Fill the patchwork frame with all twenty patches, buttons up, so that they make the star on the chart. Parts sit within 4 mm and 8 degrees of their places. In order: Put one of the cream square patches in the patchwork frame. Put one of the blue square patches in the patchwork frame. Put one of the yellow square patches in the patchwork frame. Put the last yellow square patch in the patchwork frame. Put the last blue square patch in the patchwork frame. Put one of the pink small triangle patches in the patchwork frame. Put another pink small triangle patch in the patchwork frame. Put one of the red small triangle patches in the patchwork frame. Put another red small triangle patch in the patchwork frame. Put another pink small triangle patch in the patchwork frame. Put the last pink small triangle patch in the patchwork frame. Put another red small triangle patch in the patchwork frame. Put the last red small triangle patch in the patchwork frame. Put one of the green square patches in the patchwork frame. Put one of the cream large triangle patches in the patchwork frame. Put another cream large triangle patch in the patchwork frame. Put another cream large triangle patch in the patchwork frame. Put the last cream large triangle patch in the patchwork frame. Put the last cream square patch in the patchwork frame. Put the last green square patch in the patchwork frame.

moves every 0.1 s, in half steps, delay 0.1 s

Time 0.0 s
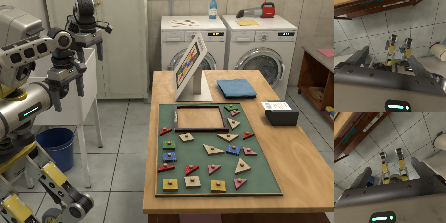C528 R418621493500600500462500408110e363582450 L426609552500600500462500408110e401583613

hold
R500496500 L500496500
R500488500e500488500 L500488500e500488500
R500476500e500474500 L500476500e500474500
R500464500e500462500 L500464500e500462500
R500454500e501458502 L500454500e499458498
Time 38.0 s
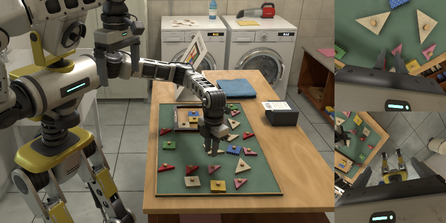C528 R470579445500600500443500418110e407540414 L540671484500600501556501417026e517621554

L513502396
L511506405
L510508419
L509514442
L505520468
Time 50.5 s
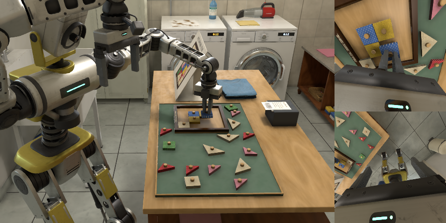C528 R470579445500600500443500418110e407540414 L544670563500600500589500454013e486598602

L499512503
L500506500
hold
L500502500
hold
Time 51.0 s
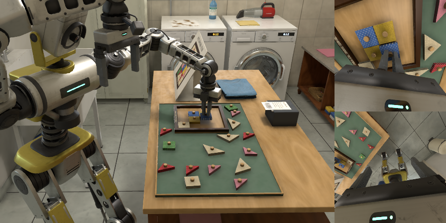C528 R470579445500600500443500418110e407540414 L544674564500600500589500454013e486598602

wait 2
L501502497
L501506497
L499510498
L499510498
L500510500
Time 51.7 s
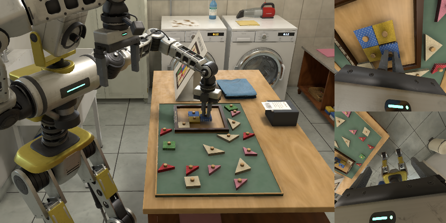C528 R470579445500600500443500418110e407540414 L544675564500600500589500454013e486598601

L499512503
L499512503
L498512501
hold
L500504500
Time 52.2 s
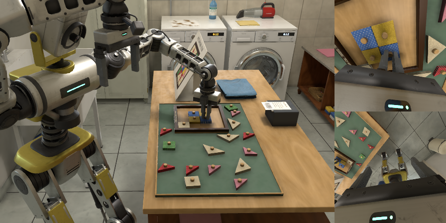C528 R470579445500600500443500418110e407540414 L544678564500600500589500454013e487599601

hold
hold
L500500500500500500513
hold
hold
hold
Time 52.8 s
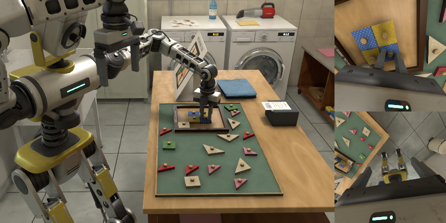C528 R470579445500600500443500418110e407540414 L544678564500600500589500454026e487599601

L499492498
L500476496
L506464474500498500500
L512462440500496500500
L517474412500494500500
L520488397500490500500
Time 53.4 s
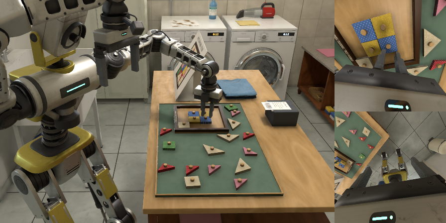C528 R470579445500600500443500418110e407540414 L545672558500600500590500456026e489600600

L521498390500490500500
L520500388500490500500e563544437
L520500388500490500500
L522500387500490500500
L520502388500492500500
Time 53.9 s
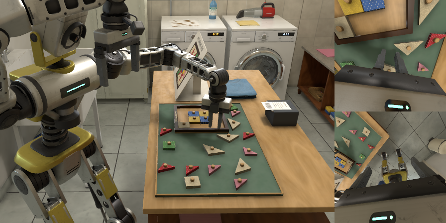C528 R470579445500600500443500418110e407540414 L550670529500600500593500464026e504612585

L520502388500492500500
L521500390499490498500
L520500388499490498500
L521500390500492500500
L520502388500492500500
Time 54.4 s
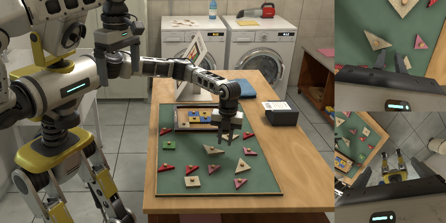C528 R470579445500600500443500418110e407540414 L555670499499600500596501472026e516619560

L520500388499490498500
L521500390501490497500
L520504397501492497500
L516510411499492498500
L514516435
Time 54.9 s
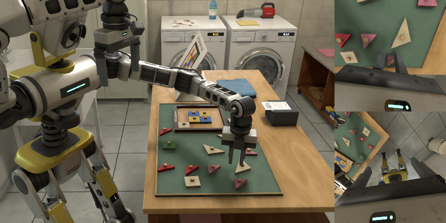C528 R470579445500600500443500418110e407540414 L560671470499600501598501480026e519619529

L509520463499498498500
L505520484
L503514496
hold
hold
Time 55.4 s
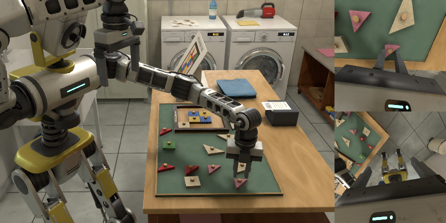C528 R470579445500600500443500418110e407540414 L561675460500600501598500483026e516619516

hold
L500518500
L498532501
L498528501
L500512500
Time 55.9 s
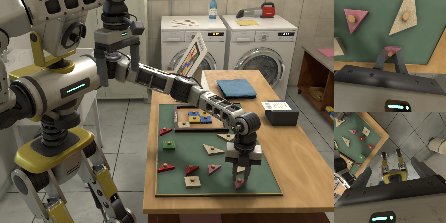C528 R470579445500600500443500418110e407540414 L561679461500600501598500483026e516620516

hold
hold
L500500500500500500475
hold
hold
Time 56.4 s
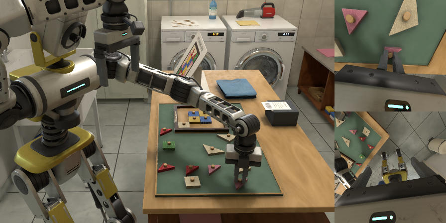C528 R470579445500600500443500418110e407540414 L561680460500600500598500483013e516621516

hold
L500498500
L500484500
L500466504500502500500
L497448523500510500500
L492442543500520500500
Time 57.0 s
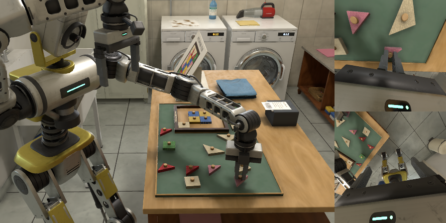C528 R470579444500600500443500418110e407540414 L561676461500600501598500481012e516620517

L489458561499530503500
L487480571499534503500
L486496577501536502500
L486498577501536502500
L486500577501536502500
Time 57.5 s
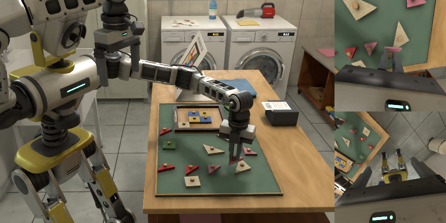C528 R470579445500600500443500418110e407540414 L558668479500600500589500454012e520618537

L487500576500536500500
L487500576500538500500
L485500575501538502500
L486500574501536502500
L486500574501536502500
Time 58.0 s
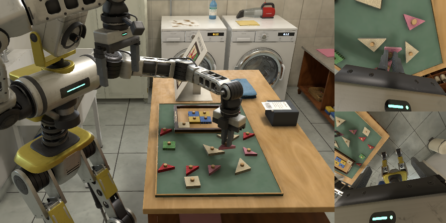C528 R470579445500600500443500418110e407540414 L555668499500600500568500427012e517617558

L487500576500536500500
L487500576500536500500
L487500576501536502500
L487498576501536502500
L485500575500536500500
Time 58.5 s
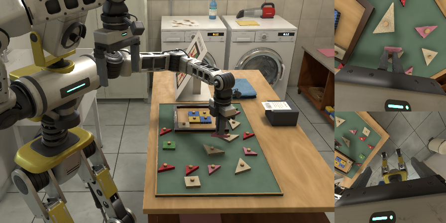C528 R470579445500600500443500418110e407540414 L552668519500600501540500408012e510614576

L486500574500536500500
L487500576501536502500
L487500576501536502500
L487500576500536500500
L485502572500536500500
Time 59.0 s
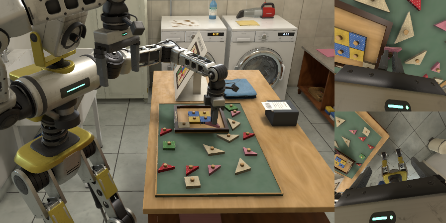C528 R470579445500600500443500418110e407540414 L548668539500600501508501400012e500608590

L488508564500532500500
L491514553501526502500
L494520535501516502500
L497524520500508500500
L499520510
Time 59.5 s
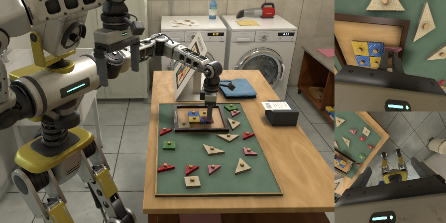C528 R470579445500600500443500418110e407540414 L546671553499600501485501401012e492603598

L499512503
L499506498500500500500
L501504497
hold
hold
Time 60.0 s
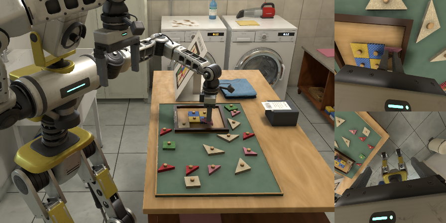C528 R470579445500600500443500418110e407540414 L546674554500600501484501401012e491603598

hold
L500502500
L500506500
L500510500
L500510500
L500510500
L501510502
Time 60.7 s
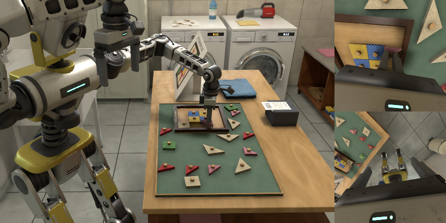C528 R470579445500600500443500418110e407540414 L546675554500600501484501401012e492603598

L501512502
L500512500
L500508500
hold
hold
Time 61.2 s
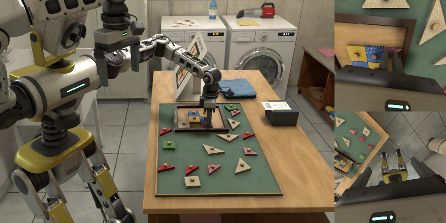C528 R470579445500600500443500418110e407540414 L546678554500600501484500401012e492604597

L500500500500500500513
hold
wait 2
L500498500
L499484498
L500470491
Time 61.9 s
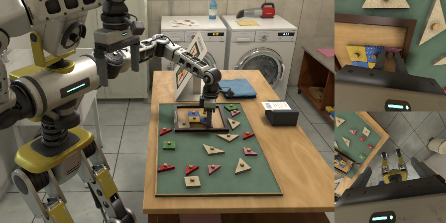C528 R470579445500600500443500418110e407540414 L546678554500600501484500401025e492604597

L498464464
L497468433500498500500
L497478408
L495492397500498500500
L495500393500498500500
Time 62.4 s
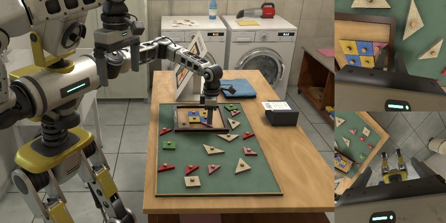C528 R470579445500600500443500418110e407540414 L545671541500600500485500401025e497607594

L495502393500498500500
L495500393500496500500e551528431
L495500393
L495500393500498500500
L495502393500498500500
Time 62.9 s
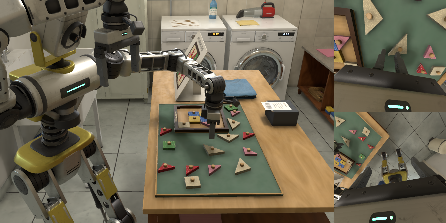C528 R470579445500600500443500418110e407540414 L544670513500600501487501401025e510615576

L494502396
L494502398500498500500
L496506411
L497512426497498499500
L498518455
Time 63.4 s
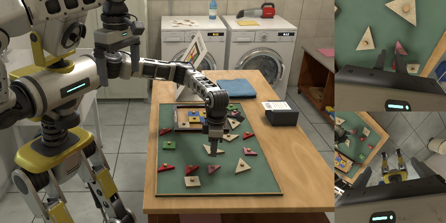C528 R470579445500600500443500418110e407540414 L542671486499600501489501401025e518620553

L497520479
L499516494
L499510498
hold
L500500500
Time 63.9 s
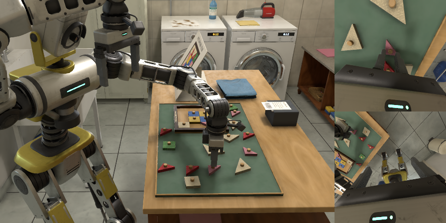C528 R470579445500600500443500418110e407540414 L541675479500600500490500401025e518623547

hold
hold
L500516500
L500530500
L498526501
L500512500
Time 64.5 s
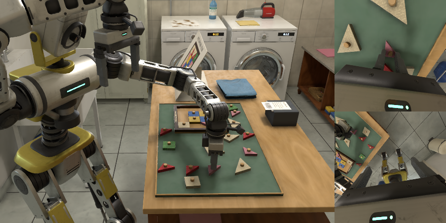C528 R470579445500600500443500418110e407540414 L541679479500600500489500401025e518624547

L500504500
hold
L500500500500498500475
hold
hold
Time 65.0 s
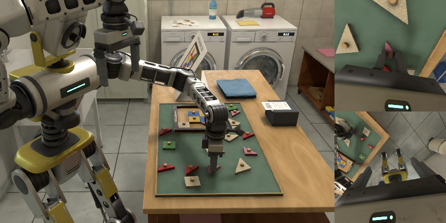C528 R470579445500600500443500418110e407540414 L541680479500600500490500400014e518624547

hold
L500498500
L500484500
L498466505
L494448526
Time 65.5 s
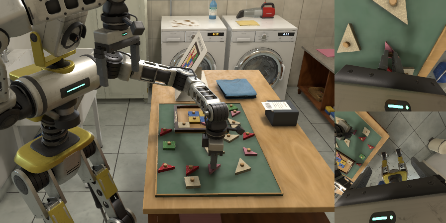C528 R470579445500600500443500418110e407540414 L541678479500600500490500400012e518624547

L491442553
L489458582
L483482601
L481496609
L481498609
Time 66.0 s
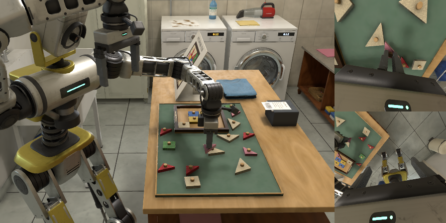C528 R470579445500600500443500418110e407540414 L538668498500600500490500400013e515618564

L481500609
L481500609
L481500609501498502500
L481500609
L481500609
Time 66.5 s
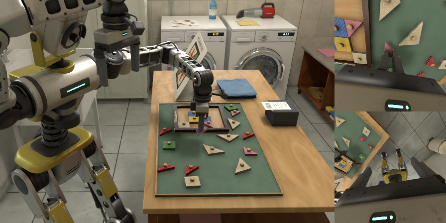C528 R470579445500600500443500418110e407540414 L534668528500600500491500400013e501610589

L482502607
L484506594
L487514576
L492520548502498499500
L496524525
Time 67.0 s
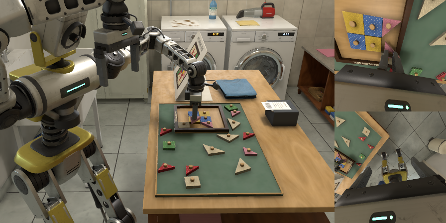C528 R470579445500600500443500418110e407540414 L530670552499600500491500400013e484597603

L499520507
L501514502
hold
L500504500
hold
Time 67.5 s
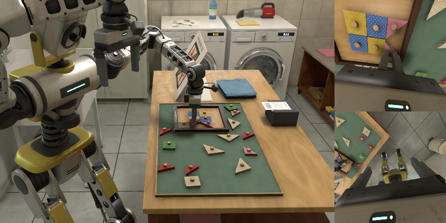C528 R470579445500600500443500418110e407540414 L530674554500600501492501400013e483596603

hold
hold
L499500498500504500500
L499502498500510500500
L499504498500512500500
L500504500
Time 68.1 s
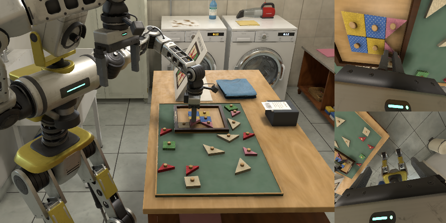C528 R470579445500600500443500418110e407540414 L529674553500600501487501401013e483596603

L500506500
L501510502
L501512502
L498512501
L497510502
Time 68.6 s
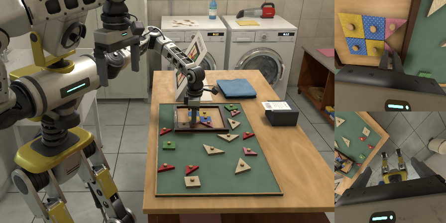C528 R470579445500600500443500418110e407540414 L530676554500600501486501401013e483596603

L498510501
L500508500
hold
hold
L500500500
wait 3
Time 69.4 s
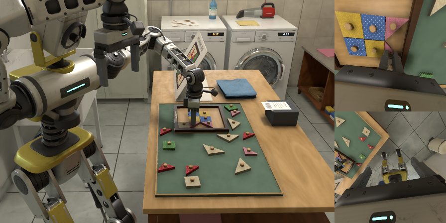C528 R470579445500600500443500418110e407540414 L529678554500600501486501401013e484596603

L500500500500500500513
hold
hold
hold
L500494500
L500480496500502500500
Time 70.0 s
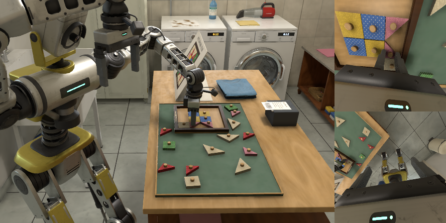C528 R470579445500600500443500418110e407540414 L529678554500600501486501401026e484596603

L498468480500508500500
L494464448500520500500
L494472419500530500500
L492486404500534500500
L491496397500536500500
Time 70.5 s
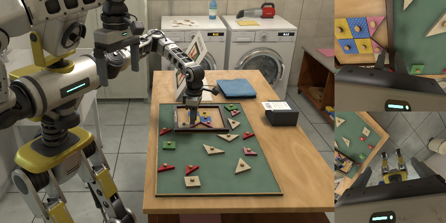C528 R470579445500600500443500418110e407540414 L528670541500600501470501405026e487599601

L490500396500538500500
L490502396500538500500
L493502396498538501500
L493500396498538501500
L490500396500538500500e554538412
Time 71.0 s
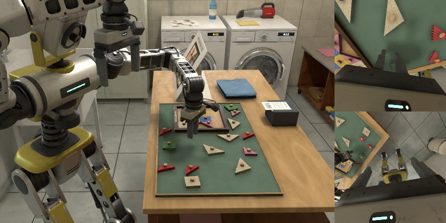C528 R470579445500600500443500418110e407540414 L525671514500600500439500421026e504614585

L490500396500538500500
L491500397500538500500
L491504402500536500500
L492508413500532500500
L494514432500524500500
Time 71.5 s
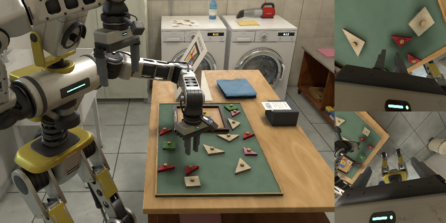C528 R470579445500600500443500418110e407540414 L522671487500600501416500446026e515622560

L495520459500514500500
L498520480497508499500
L499514494
hold
L500502500
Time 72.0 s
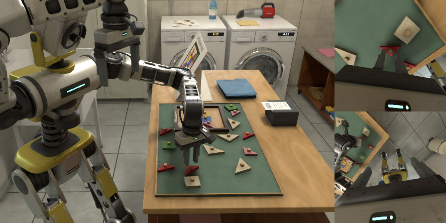C528 R470579445500600500443500418110e407540414 L521675479500600500411500455026e517625551

hold
hold
L501516502
L499532503
L498528501
L499512498
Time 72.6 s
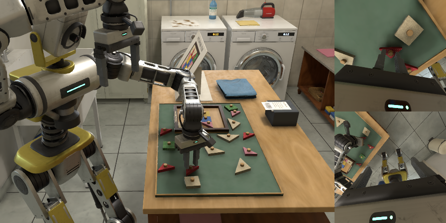C528 R470579445500600500443500418110e407540414 L521679479500600500411500455026e516627551

hold
L500502500
L500500500500500500475
hold
hold
